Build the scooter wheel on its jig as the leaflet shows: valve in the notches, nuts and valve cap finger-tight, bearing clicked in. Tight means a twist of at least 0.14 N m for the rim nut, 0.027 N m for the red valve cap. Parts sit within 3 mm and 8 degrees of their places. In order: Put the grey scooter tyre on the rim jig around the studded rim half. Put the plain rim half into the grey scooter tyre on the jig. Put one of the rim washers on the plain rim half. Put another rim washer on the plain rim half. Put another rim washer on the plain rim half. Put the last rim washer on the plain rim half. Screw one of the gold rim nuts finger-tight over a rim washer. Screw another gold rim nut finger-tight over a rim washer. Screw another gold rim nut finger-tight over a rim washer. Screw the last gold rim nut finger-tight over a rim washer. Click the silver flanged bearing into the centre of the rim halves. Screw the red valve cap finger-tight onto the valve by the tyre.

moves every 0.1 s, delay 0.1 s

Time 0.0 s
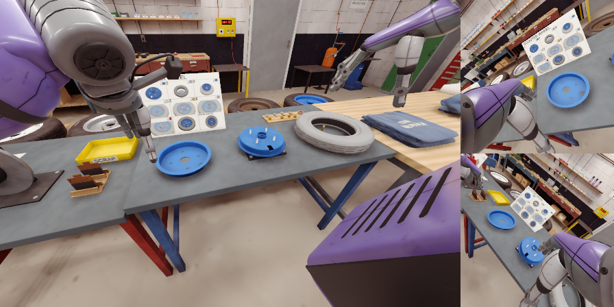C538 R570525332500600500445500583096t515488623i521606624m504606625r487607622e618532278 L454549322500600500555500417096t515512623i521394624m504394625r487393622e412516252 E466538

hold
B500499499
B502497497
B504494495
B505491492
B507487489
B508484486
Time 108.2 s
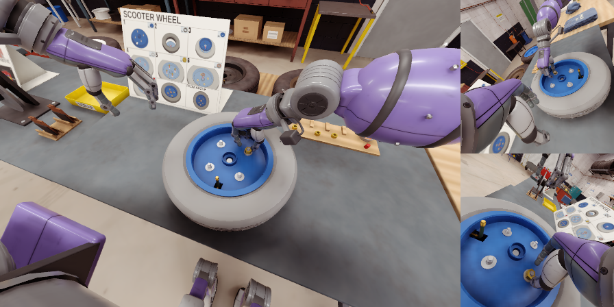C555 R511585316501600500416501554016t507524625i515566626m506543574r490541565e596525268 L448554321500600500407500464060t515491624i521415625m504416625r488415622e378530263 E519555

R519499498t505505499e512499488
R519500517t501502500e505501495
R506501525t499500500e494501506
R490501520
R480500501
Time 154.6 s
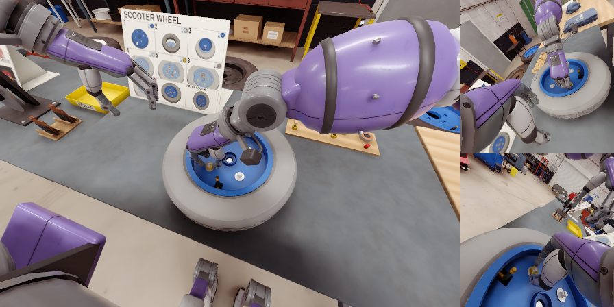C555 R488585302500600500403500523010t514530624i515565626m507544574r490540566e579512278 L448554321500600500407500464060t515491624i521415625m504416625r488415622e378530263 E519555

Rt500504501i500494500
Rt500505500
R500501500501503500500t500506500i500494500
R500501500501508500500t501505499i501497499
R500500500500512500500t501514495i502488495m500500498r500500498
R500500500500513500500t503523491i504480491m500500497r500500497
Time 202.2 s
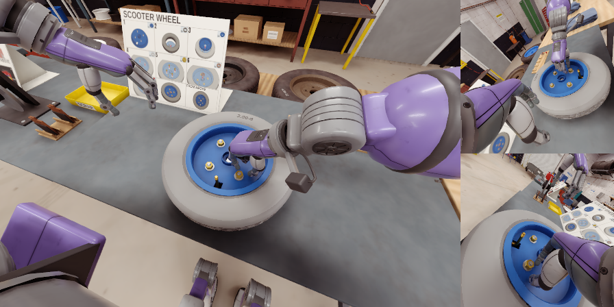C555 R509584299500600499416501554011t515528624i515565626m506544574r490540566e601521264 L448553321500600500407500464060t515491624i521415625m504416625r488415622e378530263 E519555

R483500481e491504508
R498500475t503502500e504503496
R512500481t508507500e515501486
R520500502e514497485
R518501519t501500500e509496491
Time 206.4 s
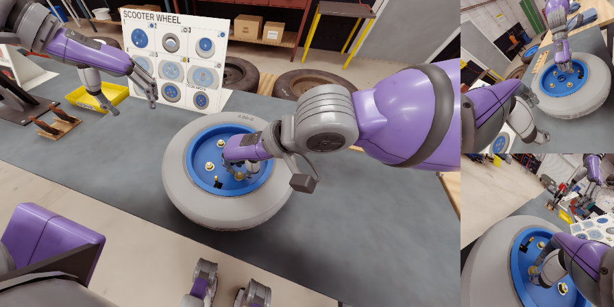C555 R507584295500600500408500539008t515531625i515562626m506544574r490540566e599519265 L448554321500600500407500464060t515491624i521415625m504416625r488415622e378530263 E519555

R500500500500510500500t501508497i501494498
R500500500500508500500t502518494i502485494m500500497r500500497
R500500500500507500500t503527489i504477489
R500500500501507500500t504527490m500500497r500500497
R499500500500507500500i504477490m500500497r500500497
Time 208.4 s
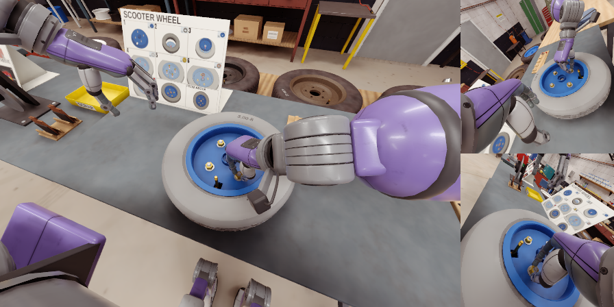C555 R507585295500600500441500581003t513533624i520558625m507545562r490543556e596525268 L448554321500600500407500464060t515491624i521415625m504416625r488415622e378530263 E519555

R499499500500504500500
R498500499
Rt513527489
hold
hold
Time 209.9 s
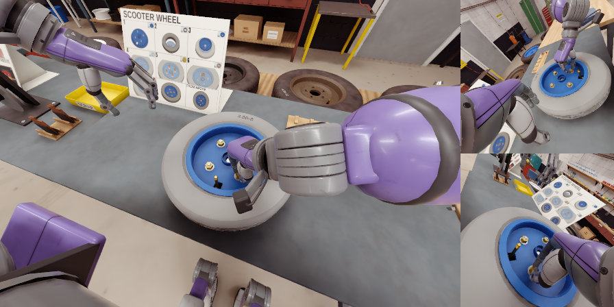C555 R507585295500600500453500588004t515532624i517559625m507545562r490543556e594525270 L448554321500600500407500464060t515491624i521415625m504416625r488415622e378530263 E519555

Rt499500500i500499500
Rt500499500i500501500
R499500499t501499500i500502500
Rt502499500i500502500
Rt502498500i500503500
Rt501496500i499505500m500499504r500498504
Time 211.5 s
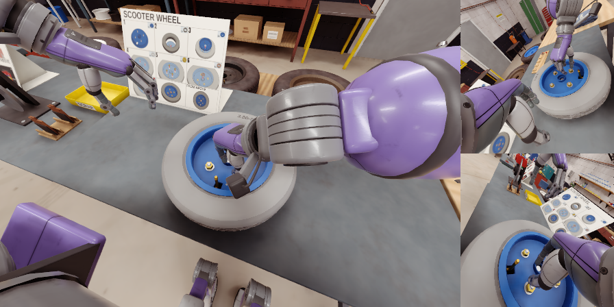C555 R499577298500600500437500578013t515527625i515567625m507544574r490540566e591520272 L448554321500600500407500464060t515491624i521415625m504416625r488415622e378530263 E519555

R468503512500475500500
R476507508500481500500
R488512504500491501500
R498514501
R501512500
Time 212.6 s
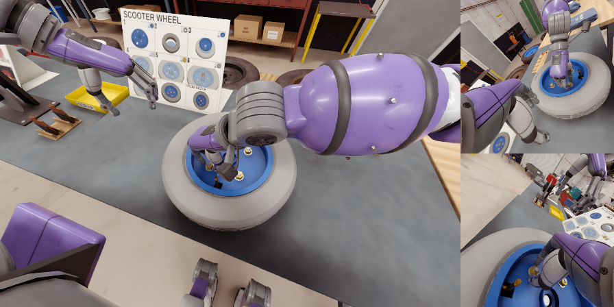C555 R488585302500600500416500554013t515527625i515567625m507544574r490540566e582524278 L448554321500600500407500464060t515491624i521415625m504416625r488415622e378530263 E519555

hold
Rt499506500i500495500
R500500500501500500500
R500500500501503500500t500506500i501495500
R500500500500505500500t500501500i500494500
R499500500500506500500t500503499i500498499
R499500500500506500500t501513496i501489496m500500498r500500499
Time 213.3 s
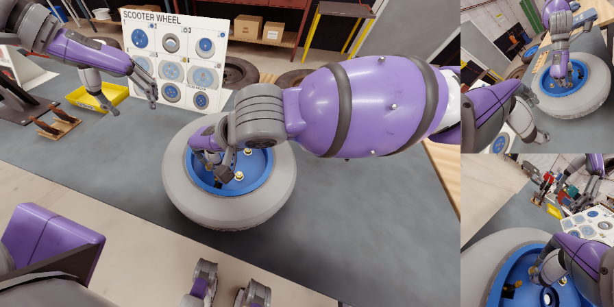C555 R488584302500600500419500558006t515531625i515561626m507544574r490540566e582524278 L448554321500600500407500464060t515491624i521415625m504416625r488415622e378530263 E519555

R500500500500506500500t503523492i504482492m500500497r500500497
R500500500500506500500t504527489i504478490
R500500500500506500500m500500497r500500497
R499500500500506500500t504526490m500500497r500500497e496498502
R498499500500506500500t505525490i499478490m500500497
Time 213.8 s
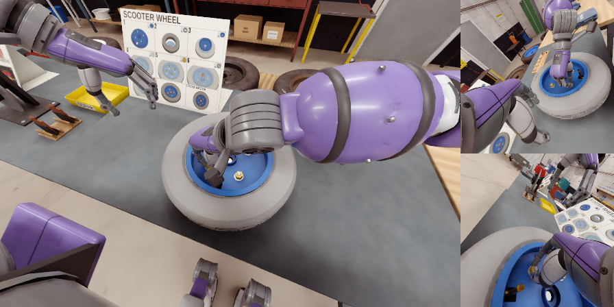C555 R488585302500600500426500567002t513534624i522558625m507544570r490540562e581525279 L448554321500600500407500464060t515491624i521415625m504416625r488415622e378530263 E519555

R498499500500506500500t507525490m500500497r500500497
R499499500500506500500
R500499501500506500500t509526490i504480492m500500497r500501497
R500500501500506500500
R500500501500506500500m500500497r500501498
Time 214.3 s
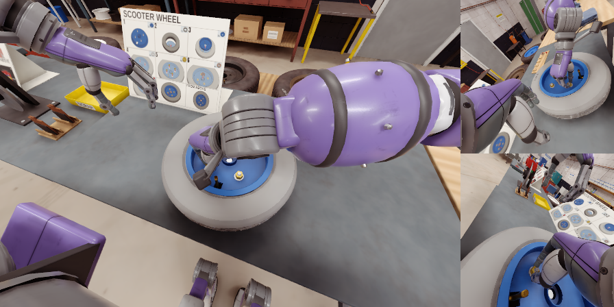C555 R487584302500600500434500575003t512533624i517558625m507544566r490541558e579525280 L448553321500600500407500464060t515491624i521415625m504416625r488415622e378530263 E519555

R500500500500506500500t509527489i501479490m500500497r500501498
R499500500500506500500
R499500500500504500500
Rt510526490i501479491m500501500r500501500
hold
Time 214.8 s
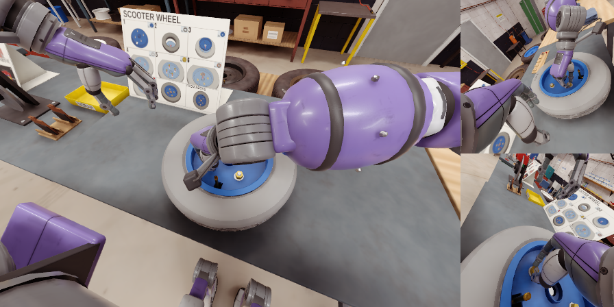C555 R488584302500600500441500581003t512533624i518558625m507544563r490542556e578526280 L448553321500600500407500464060t515491624i521415625m504416625r488415622e378530263 E519555

Rt511526489
hold
R498500500500502500500t511527489i499478489
R498500500500505500500
R499500500500506500500i500479490
R500499500500506500500t511527489i504481492
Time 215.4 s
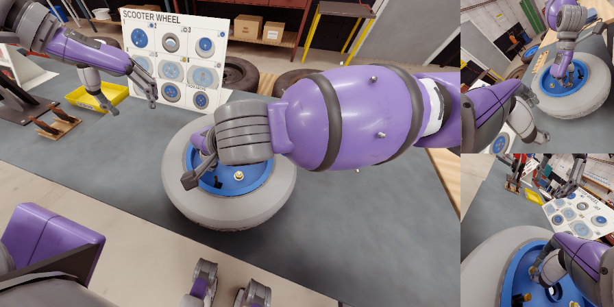C555 R488584302500600500444500583004t514532624i516558625m507545563r490543556e577526281 L448553320500600500407500464060t515491624i521415625m504416625r488415622e378530263 E519555

hold
hold
R499500500i501479490
hold
Rt508521493i499482492
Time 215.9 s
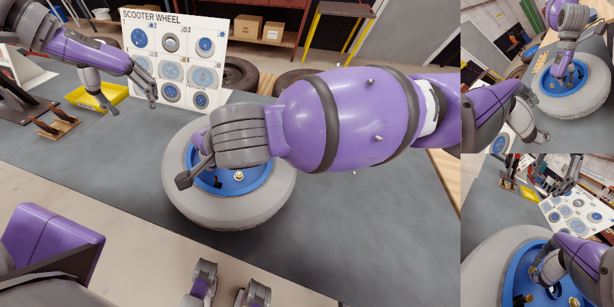C555 R488584302500600500449500586004t515533624i520558625m507545563r490543556e576526281 L448553320500600500407500464060t515491624i521415625m504416625r488415622e378530263 E519555

Rt502507498i497493497
Rt499500500i499501500
Rt500499500i500502501
Rt501499499i500503500
Rt502499500i500503500
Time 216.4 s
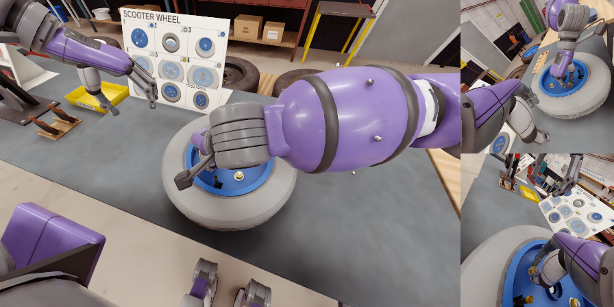C555 R488584302500600500449500586007t514530625i520560625m507545563r490543556e576526281 L448553320500600500407500464060t515491624i521415625m504416625r488415622e378530263 E519555

Rt502495500i500506500m500499502r500499501
Rt501489500i498511501m500499505r500499505
R500500500t500485499i497516500m500498507r500499505
Rt500490500i497512500m500499507r500499505
Rt500495500i498507500m499500506r500499505
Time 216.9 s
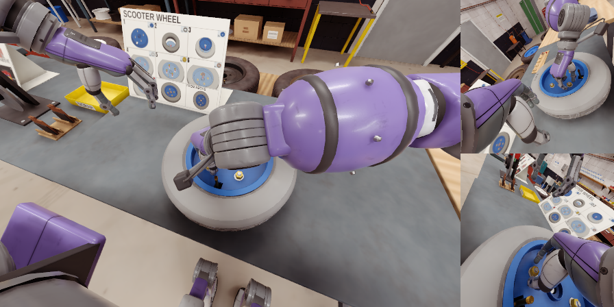C555 R488584302500600500448500586022t515520624i518572626m507544568r490542560e576526281 L448553320500600500407500464060t515491624i521415625m504416625r488415622e378530263 E519555

Ri498502500r500499504
R500498500r500499503
R500488500m500500501
R501476500e503482498
R506466502r500500501e508474495
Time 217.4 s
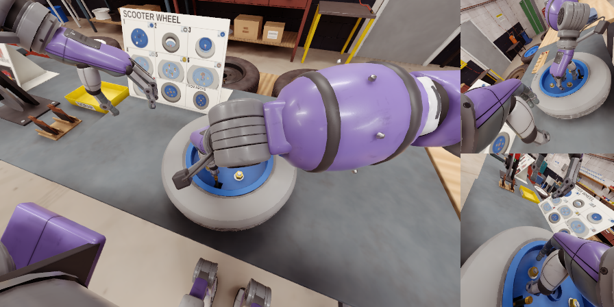C555 R487582302500600500449500586031t515515624i515578626m506543574r490540565e576525281 L448553320500600500407500464060t515491624i521415625m504416625r488415622e378530263 E519555

R514462504
R530473508
R545488513
R551498514
R553500515e540503468
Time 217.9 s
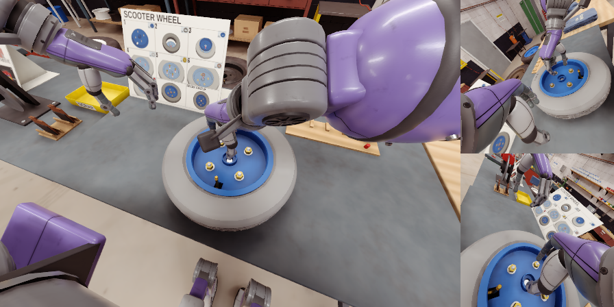C555 R500568306500600501449500586031t515515624i515578626m506543574r490540566e588517274 L448554321500600500407500464060t515491624i521415625m504416625r488415622e378530263 E519555

R552501515e536503467
R552500514e531504467
R551500514e527503468
R553501515e524503468
R553503515
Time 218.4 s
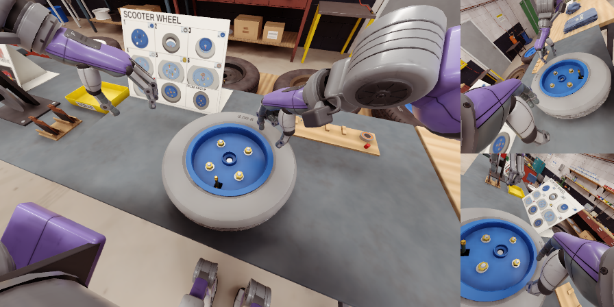C555 R528568313500600500448500586031t515515624i515578626m506543574r490540566e607519256 L448554321500600500407500464060t515491624i521415625m504416625r488415622e378530263 E519555

R552504514
R550506514
R552508515
R551510514
R552510514500501499500e506506487
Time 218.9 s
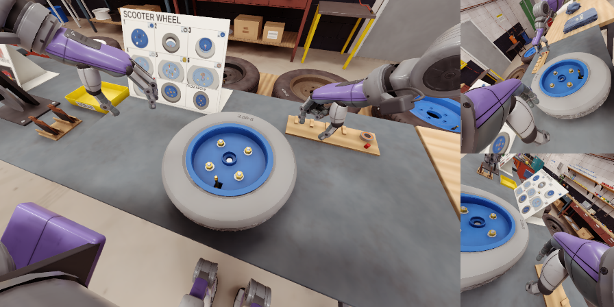C555 R556571321499600500448500586031t515515624i515578626m506543574r490540566e615523242 L448554321500600500407500464060t515491624i521415625m504416625r488415622e378530263 E519555

R552510515e504504490
R551509515e502505495
R550510514e501507498
R552511514e499508503
R551509514e497507507
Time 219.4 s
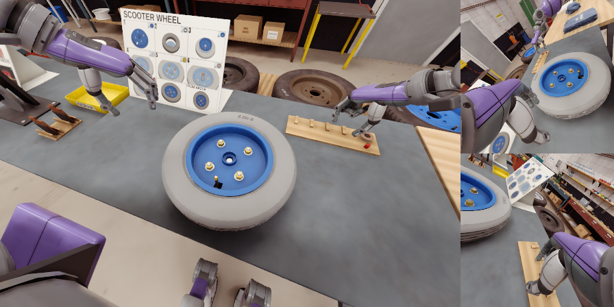C555 R585576329500600500449500586031t515515624i515578626m506543574r490540566e617526238 L448554320500600500407500464060t515491624i521415625m504416625r488415622e378530263 E519555

R551510514e495507511
R550511514e493507516
R548512514
R535520510
R522528506
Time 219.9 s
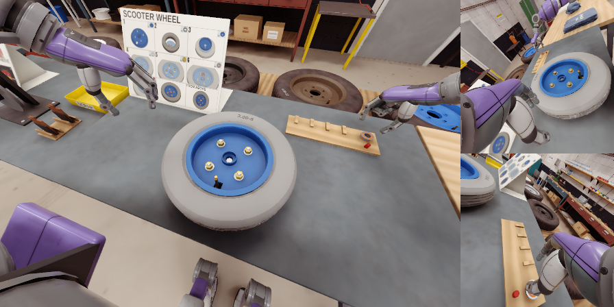C555 R612581336499600500449500586031t515515624i515578626m506543574r490540566e614531245 L448553320500600500407500464060t515491624i521415625m504416625r488415622e378530263 E519555

R510522502
R504511501
hold
hold
hold
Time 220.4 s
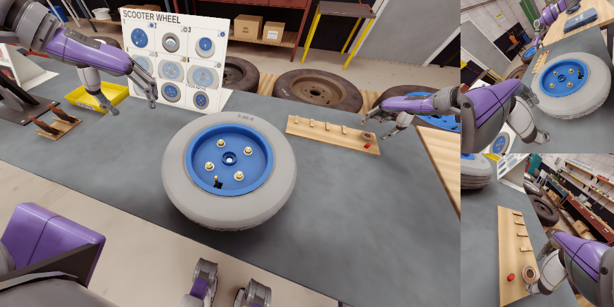C555 R618590338500600500449500586031t515515624i515578626m506543574r490540566e611535249 L448553320500600500407500464060t515491624i521415625m504416625r488415622e378530263 E519555

R500506500
R501512500
R501514501
R500511501
R500509500
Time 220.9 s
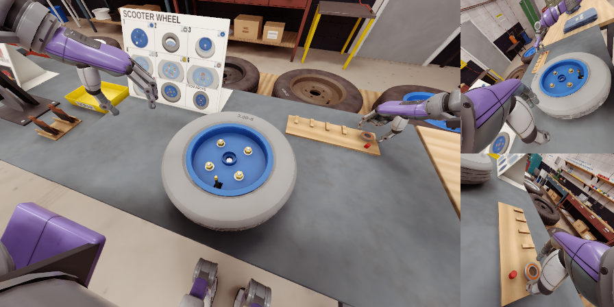C555 R618595338500600500449500586031t515515624i515578626m506543574r490540566e610537250 L448553320500600500407500464060t515491624i521415625m504416625r488415622e378530263 E519555

R500506500
R500503500
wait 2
Rt500503500i500497500
Rt500505500i500495500
Ri500495500
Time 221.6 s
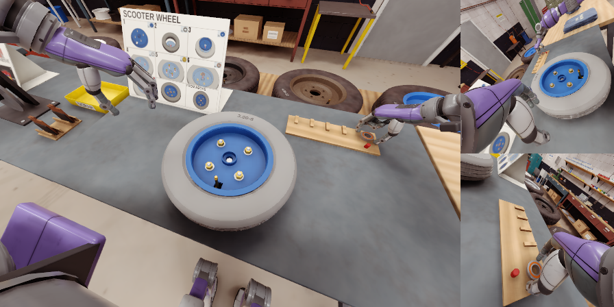C555 R618597338500600500449500586029t515516624i515577626m506543574r490540566e610539250 L448553320500600500407500464060t515491624i521415625m504416625r488415622e378530263 E519555

Rt500504500i500494500
Rt500504500i500494500
Rt500504500i500494500
Rt500501500i500497500
Rt500505499i500494498m500500499r500500498
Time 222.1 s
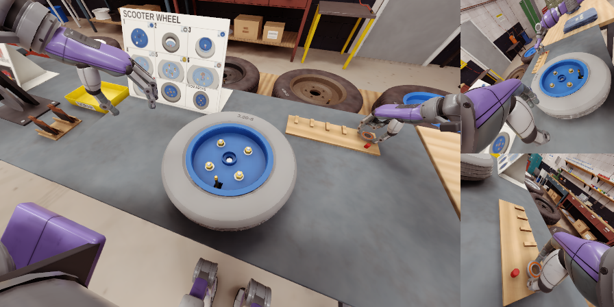C555 R618597338500600500449500586022t515520625i515571626m506543574r490540566e610539250 L448553320500600500407500464060t515491624i521415625m504416625r488415622e378530263 E519555

R500499500t500507499i501492498m500500497r500500497
R500495500t500509498i501491498
R500488500m500500497r500500497
R499478500i500493499m500500497r500500497
R496470499m500500497
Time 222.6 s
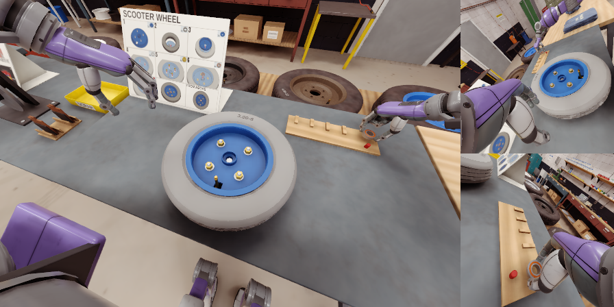C555 R618593338500600500449500586020t515521624i515569625m506543570r490540562e610538250 L448553320500600500407500464060t515491624i521415625m504416625r488415622e378530263 E519555

R481471495499497501500m500500497r500500497e507482491
R465477491499494501500
R455483489500493500500m500500497r500501498
R451487488500492500500
R451489488500491501500
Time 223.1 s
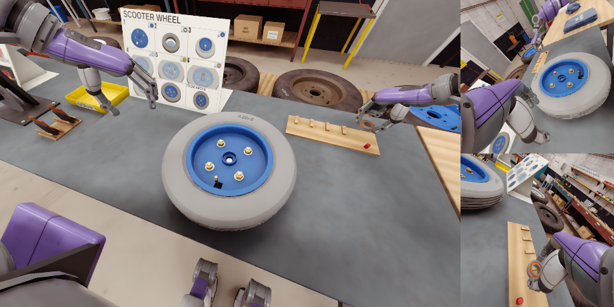C555 R602581334500600500442500581020t515522624i515569625m506543566r490541559e614531244 L448554321500600500407500464060t515491624i521415625m504416625r488415622e378530263 E519555

R451489488500491501500m500501499r500501499
R451489488500491500500e501492498
R449488487500491501500
R451488488499492501500
R451488488499492501500
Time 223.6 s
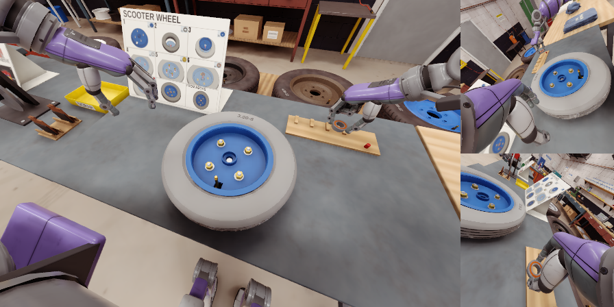C555 R575575327500600500429500571020t515522624i515569625m506544564r490542558e616527242 L448553320500600500407500464060t515491624i521415625m504416625r488415622e378530263 E519555

R450488488500491500500
R449489487500491500500e493491513
R450489487500491501500e492490514
R451491488500491501500
R451495488500491500500
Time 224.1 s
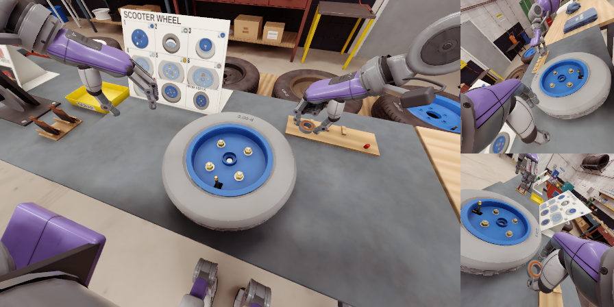C555 R548569321500600500419500559020t515522624i515569625m506544564r490542558e613524248 L448554321500600500407500464060t515491624i521415625m504416625r488415622e378530263 E519555

R449497487500491500500
R448499487500492501500e483495523
R449499487500492501500
R449499487500491500500
R450501487500491500500
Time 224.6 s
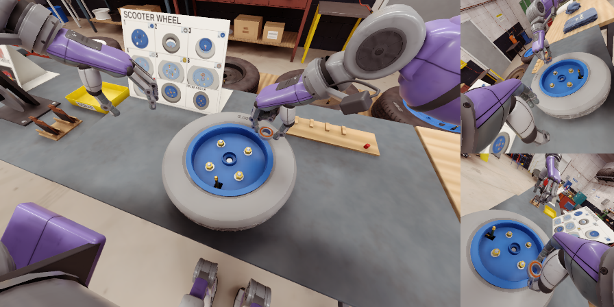C555 R520568314500600500410500545020t515522624i515569625m506544564r490542558e604522260 L448554321500600500407500464060t515491624i521415625m504416625r488415622e378530263 E519555

R454506488500492501500e474499524
R458513489500493501500
R476524494500496500500
R491531498
R499524500
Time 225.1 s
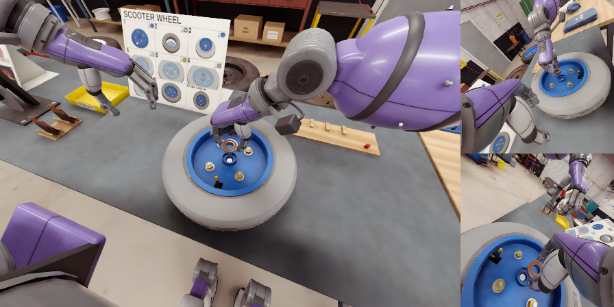C555 R501576309501600500406501534020t515522624i515569625m506544564r490542558e592523272 L448554321500600500407500464060t515491624i521415625m504416625r488415622e378530263 E519555

R501511500500500501500
R501504500
hold
R500500500
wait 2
R500501499500500497500
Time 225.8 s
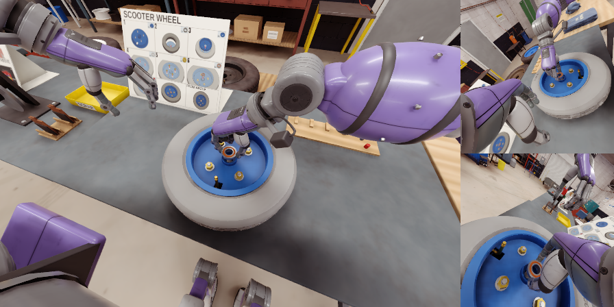C555 R501581309500600500406500534020t515522624i515569625m506544564r490542558e591527272 L448554321500600500407500464060t515491624i521415625m504416625r488415622e378530263 E519555

R500502498501500495500
R500502498501500495500
R500502498500500496500
R499503499
R499503500
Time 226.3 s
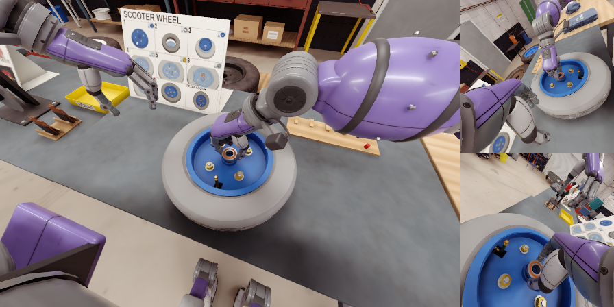C555 R501582308507600500406506534020t515522624i515569625m506544564r490542558e589525273 L448554321500600500407500464060t515491624i521415625m504416625r488415622e378530263 E519555

R500503500
R501503500e500498500
hold
hold
Rt499507499i502492498
